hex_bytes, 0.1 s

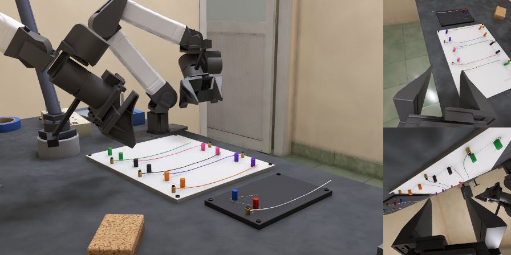R -142 248 891, 68 60 41, -39 -16 90, 75. L 43 219 1142, 27 61 -75, -96 9 -27, 64. Camera 330, 0 25 97, 100 1 0

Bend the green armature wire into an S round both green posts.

7FE7CC7F081F80581C0008148328177747D395D36A
